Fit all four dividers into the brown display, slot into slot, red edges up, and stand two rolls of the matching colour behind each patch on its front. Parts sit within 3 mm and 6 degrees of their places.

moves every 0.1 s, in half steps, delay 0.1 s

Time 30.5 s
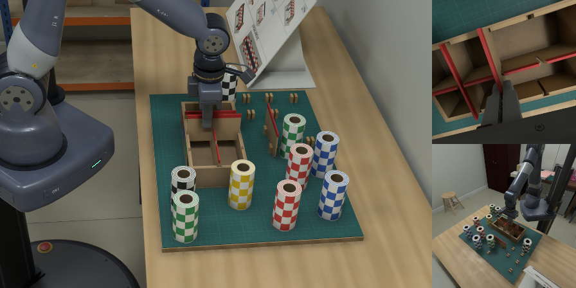C540 R506729541500600500510500400002e446613534

R498532500
R498522498
R498510498
hold
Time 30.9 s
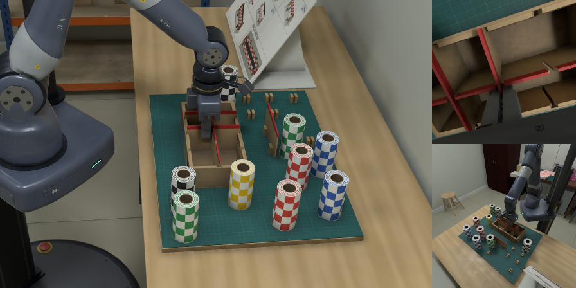C540 R505735541500600500510500400002e449614534

hold
R498498498
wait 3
R498500500500500500514
hold
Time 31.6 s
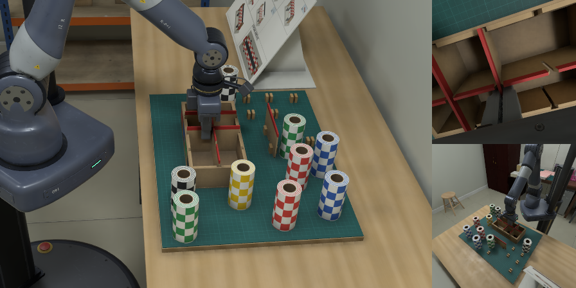C540 R505735541500600500510500400002e449614534

hold
hold
hold
hold
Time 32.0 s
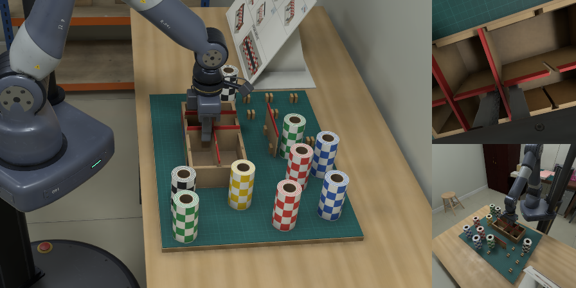C540 R505735541500600500510500400016e449614534

R498492498
R498476498
R500456500
R502438500500504500500
R510434504500514500500
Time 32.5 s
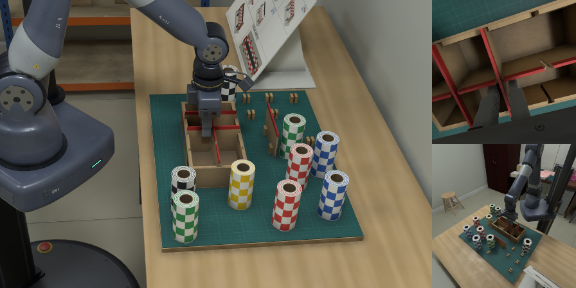C540 R506731541500600500510500400016e446613534

R526450510500532500500
R546472518500552500500
R560492524500570500500
R566504528500578500500
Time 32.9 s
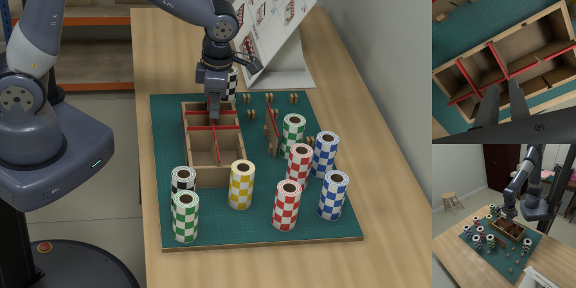C540 R511720543500600499486499401016e444612534

R568508528502580500500
R570510528502584500500
R568510528500582498500
R566510528500580498500
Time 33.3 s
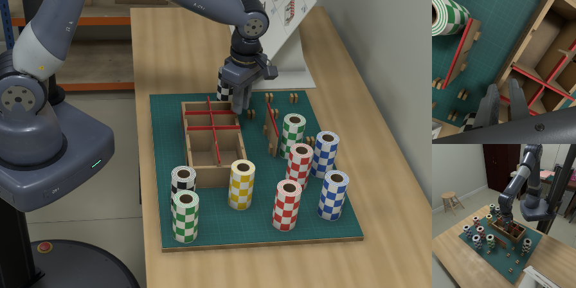C540 R527721549499600500432499427016e456618538

R562510528502576498500
R556508524502568498500
R540504516500550500500
R524502510500532500500
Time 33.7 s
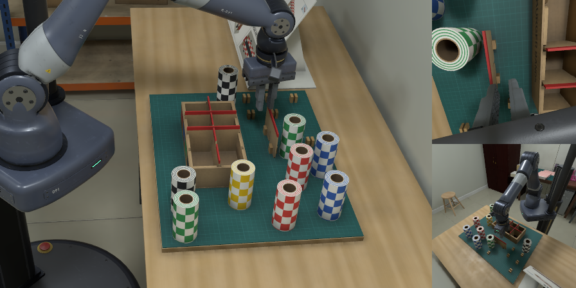C540 R542724556500600500402500479016e468628542

R508500504
hold
R498498498
hold
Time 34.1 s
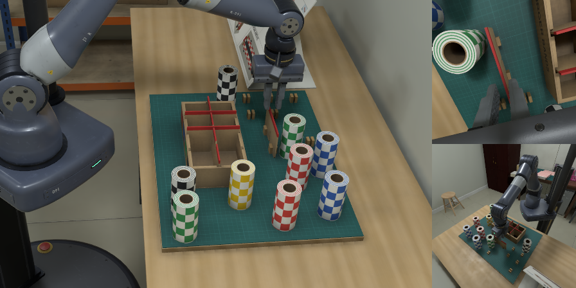C540 R544724557500600500401500488016e469629542

hold
R498512498
R498528496
R498542496500502500500
R498544498
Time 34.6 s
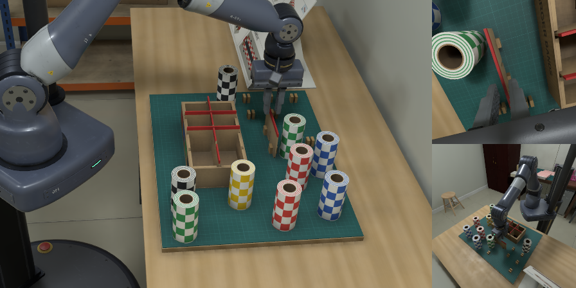C540 R544728556500600500401500488016e470630542

R498536500
R498522500
hold
hold
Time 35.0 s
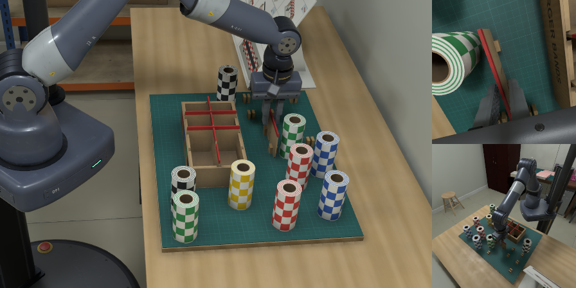C540 R544735556500600500401500489016e473633542

R498498498500500498484
hold
R498498500500500500500
R498498500
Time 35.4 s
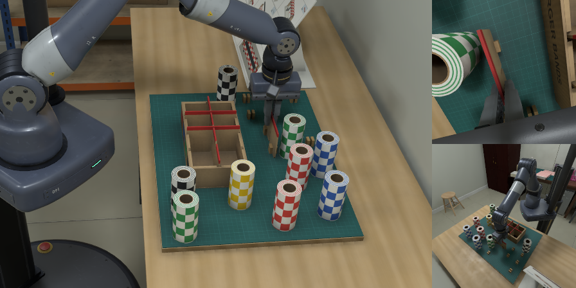C540 R544735556500600500401500489003e473633542

hold
hold
R498476500
R498452498500498500500
R494430496500494500500
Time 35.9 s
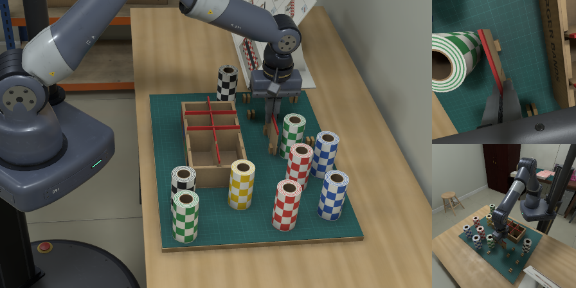C540 R544731556500600499401500488002e471631542

R488420490500488500500
R476424482498474500500
R464438472498462500500
R454454464498450500500
